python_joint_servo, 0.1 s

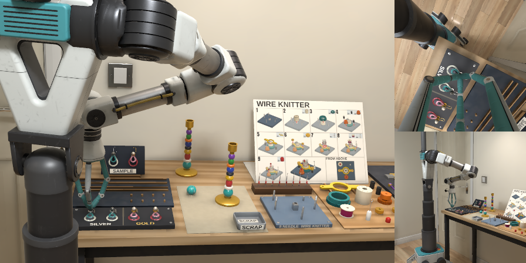R joints 69 25 -121 131 48 -75 106, 278 -1 46, 0 0 -100, 98 19 0, 0, tips 0 -5 200, 5 3 200, -5 3 200. Torso joints 521. Base. Camera -911 -409 720, 94 9 -33, 12 -99 7
arm.servo_j([1.211, 0.440, -2.120, 2.293, 0.840, -1.318, 1.850])
arm.gripper.move(0.000)
arm.move_thumb(0.000, -0.005, 0.200)
arm.move_index(0.005, 0.003, 0.200)
arm.move_middle(-0.005, 0.003, 0.200)
torso.move(0.521)
base.move(0.000, 0.000, 0.000)

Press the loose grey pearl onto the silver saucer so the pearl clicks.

arm.servo_j([1.192, 0.435, -2.130, 2.267, 0.821, -1.305, 1.845])
arm.move_thumb(0.000, 0.000, 0.197)
arm.move_index(-0.004, -0.002, 0.197)
arm.move_middle(0.002, -0.002, 0.197)
